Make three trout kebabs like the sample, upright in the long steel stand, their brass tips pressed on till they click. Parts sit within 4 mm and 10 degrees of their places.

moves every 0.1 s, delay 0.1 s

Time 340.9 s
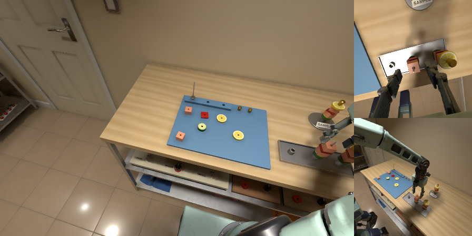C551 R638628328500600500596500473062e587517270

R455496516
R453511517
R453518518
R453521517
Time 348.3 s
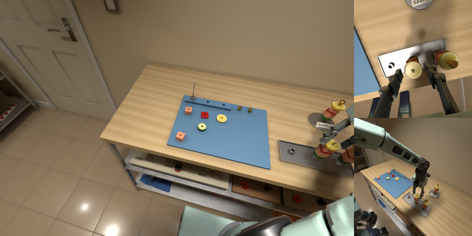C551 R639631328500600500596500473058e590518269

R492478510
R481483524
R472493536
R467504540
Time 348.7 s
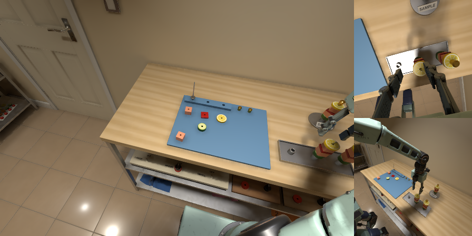C551 R632624337500600500596500473058e586516273

R468513539
R469517539
R469518539
R468518538
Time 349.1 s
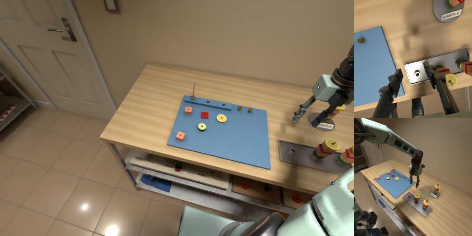C551 R619630354500600499596500473058e585520284

R469518538
R469518538e499516526
R469518538
R469518538
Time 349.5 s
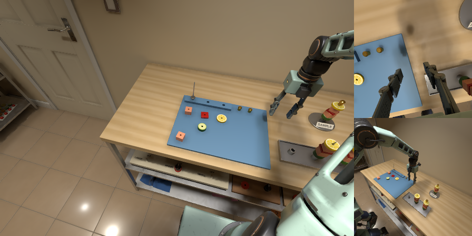C551 R605638371500600499596500473058e584528297

R469518538
R470518537
R475515531
R481511523
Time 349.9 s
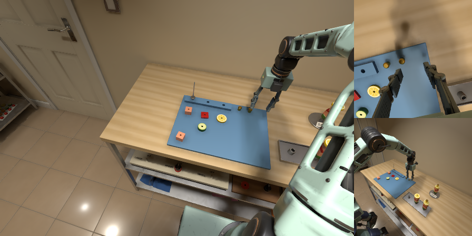C551 R593646386500600499596500473058e579537309

R489506513
R495502506
hold
hold
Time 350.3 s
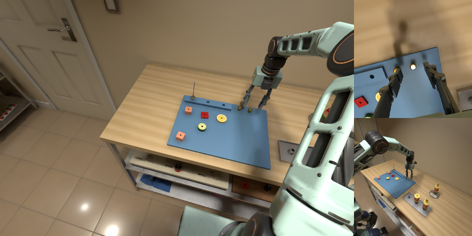C551 R590647390500600500596500473058e578539312

hold
R500509499500500500475
R501518499
R501519499
R500514500
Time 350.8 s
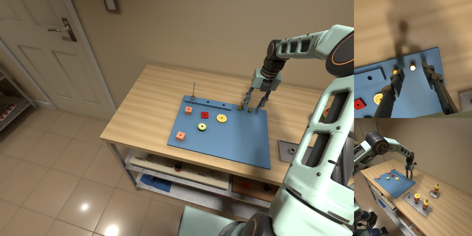C551 R590651390500600500596500473044e579540313

hold
R500503500
hold
hold
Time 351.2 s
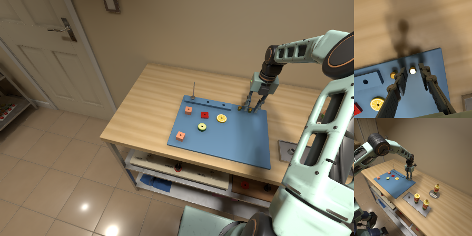C551 R590655390500600500596500473033e579542314

R500499500500500500467
hold
hold
hold
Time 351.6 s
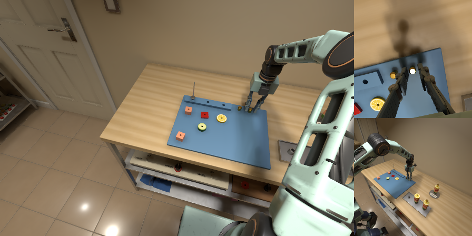C551 R590655390500600500596500473018e579542314

hold
hold
R500499499
R503490496
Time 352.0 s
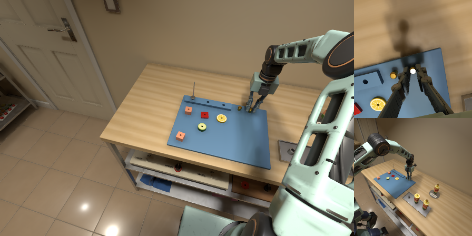C551 R590655390500600500596500473017e579542314

R507481492
R516477481
R525477471
R530478465e514478468
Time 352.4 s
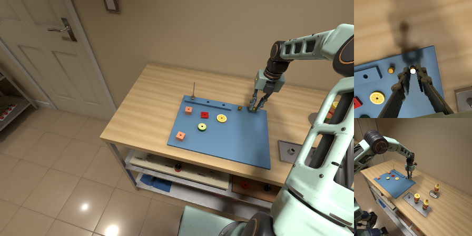C551 R595647384501600500596499473017e581534306

R531480464
R532481464
R530481464
R531480463
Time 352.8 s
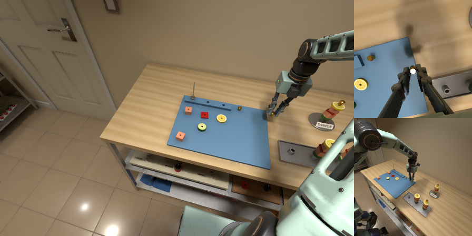C551 R608638368500600500596500473017e585526293

R531480464
R531481465
R531481464
R531481463
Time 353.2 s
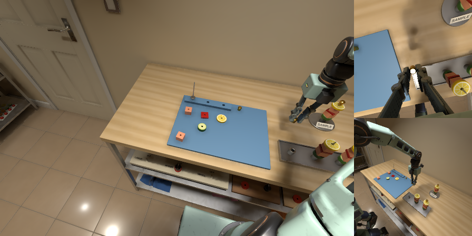C551 R622630352500600500596500473017e586519281

R531482464
R530483465
R529486466
R523490473
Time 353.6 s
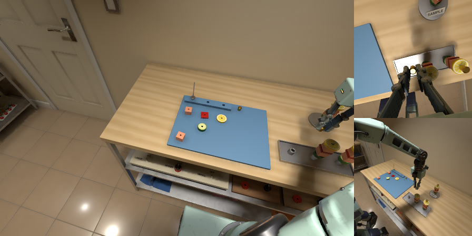C551 R633623338500600500596500473017e586517273

R515495482e505500489
R508498491e504501493
Re501501498
hold
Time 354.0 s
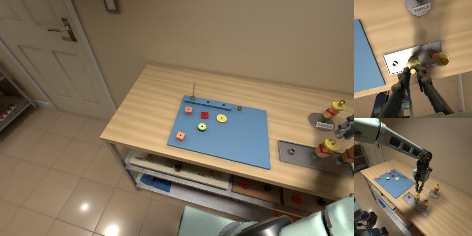C551 R640620330500600500596500473017e587516268

hold
R500503497
R499506495
R499507495
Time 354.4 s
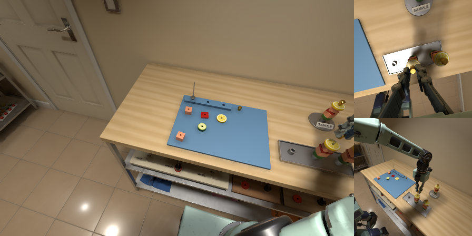C551 R640621329500600500596500473017e587516268

R499507497
R500507498
R500509499
R500509500
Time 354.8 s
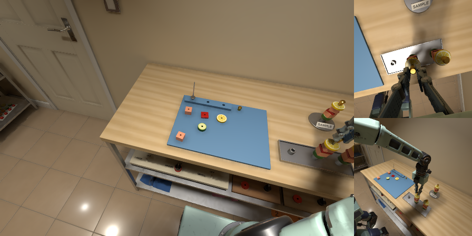C551 R640623328500600500596500473017e588516268

R499508501
R499508501
R500508500
R500511500
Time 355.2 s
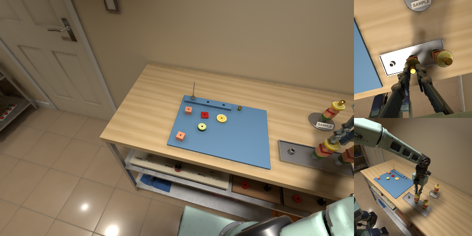C551 R640626328501600500596499473017e589517269

R500513500
R499513499
hold
R499510499
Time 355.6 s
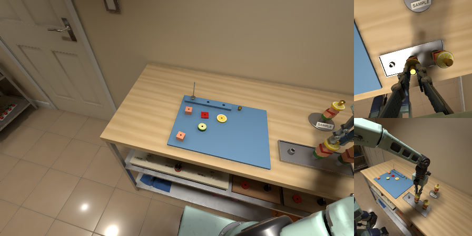C551 R640627328501600500596499473017e589517269

hold
R499509499
R499504499
R499499499
R500499500
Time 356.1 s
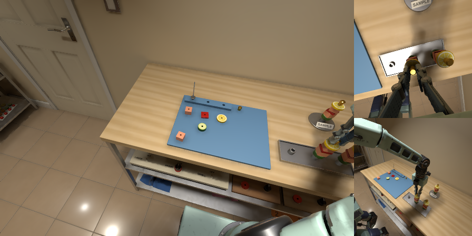C551 R640627328500600500596500473017e589517269

R500499500
hold
hold
R500499500500500500510
R500499500500500500508
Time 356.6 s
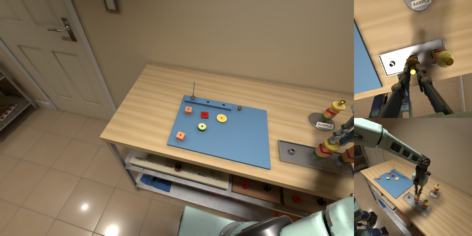C551 R640627327500600500596500473019e589517269

hold
hold
R500495500
R500486500
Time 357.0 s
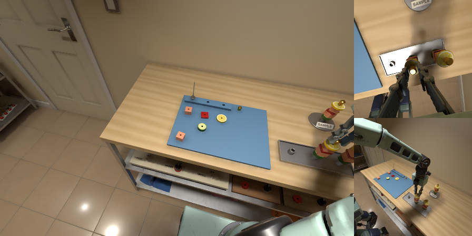C551 R640626327500600500596500473025e588517268

R500484500
R500491500
hold
hold
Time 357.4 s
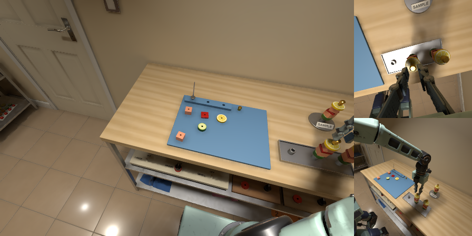C551 R640622328500600500596500473025e587516268

hold
R500500500500500500475
hold
hold
hold
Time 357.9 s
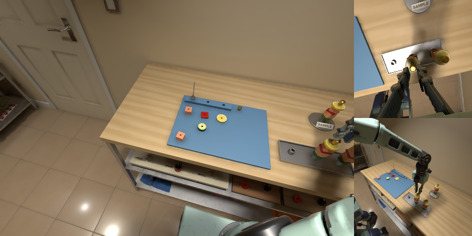C551 R640622328500600500596500473008e587516268

hold
hold
R500503500
R500508500
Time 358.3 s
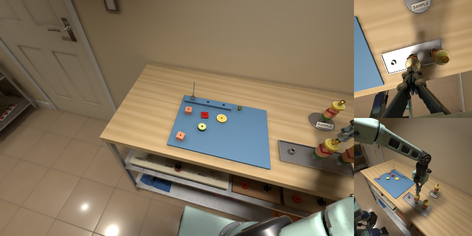C551 R640622328500600500596500473000e587516268

R500511500
R500512500
R499513499
R499518499
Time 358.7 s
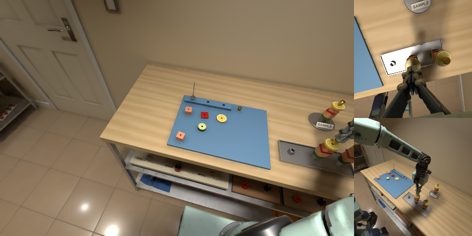C551 R640624328501600500596500473000e588516269

R499519499
R499519499
R499511499
R499498498
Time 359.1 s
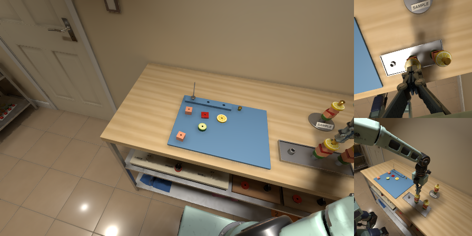C551 R641624329501600501596499473000e588516269

R500491498
R500491499
hold
hold
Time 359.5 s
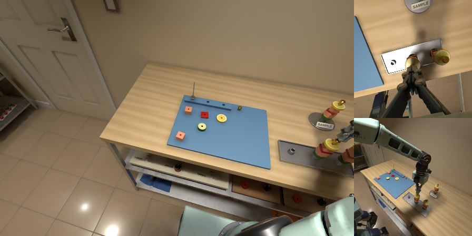C551 R640622327500600500596500473000e587515268

hold
R500500500500500500527
hold
hold
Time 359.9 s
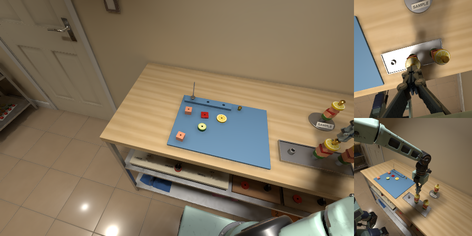C551 R640622327500600500596500473003e587516268

hold
hold
hold
R500505500
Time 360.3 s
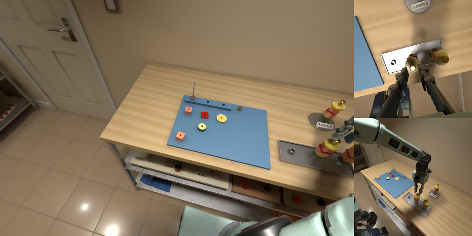C551 R640622327500600500596500473027e587516268

R500515500
R500517500
R500509500
hold
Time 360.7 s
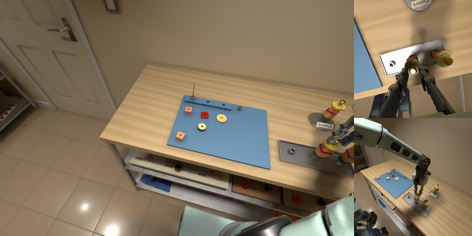C551 R640627327500600500596500473027e588517269

hold
R500500500
R500500500500500500473
hold
hold
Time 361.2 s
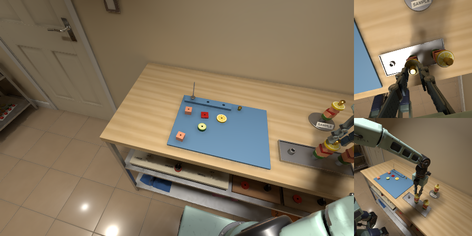C551 R640627328500600500596500473025e588517269

hold
hold
hold
hold
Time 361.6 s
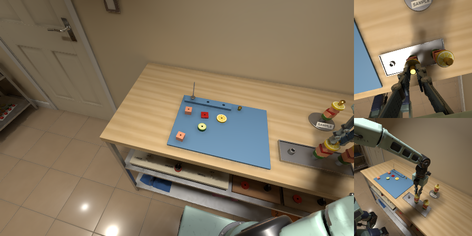C551 R640627328500600500596500473017e588517269

R500498500
R500497500
R500497500
hold
hold
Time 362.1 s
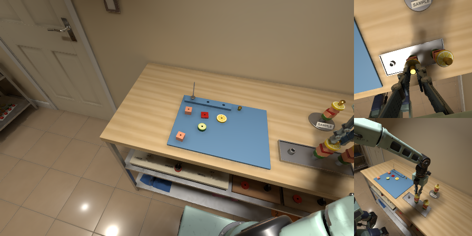C551 R640626327500600500596500473017e588517269

hold
hold
R500501500
R500503500
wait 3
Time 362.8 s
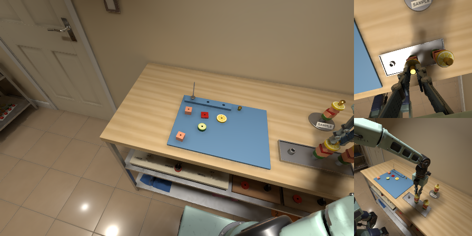C551 R640627328500600500596500473017e588517269

R500500500500500500513
hold
hold
hold
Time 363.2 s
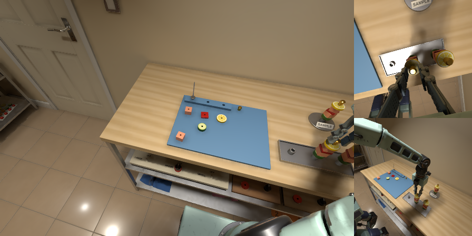C551 R640627328500600500596500473030e588517269

R499494501
R497482502
R487479508
R471487518e488492503
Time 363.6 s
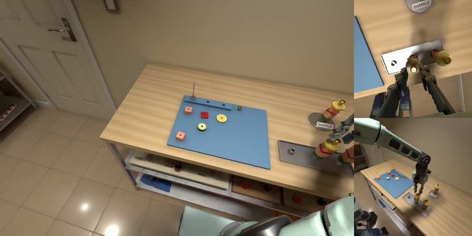C551 R639622328500600500596500473030e587516269

R460496527e488494507
R456500531
R455501530
R455501530
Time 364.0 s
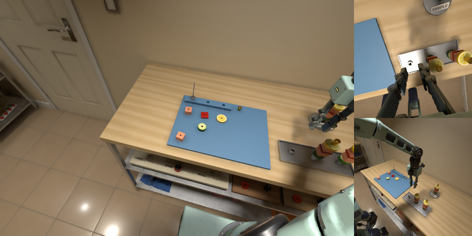C551 R622620340500600500596500473030e581513272

R455501530
R455500530
R456500529
R456501530
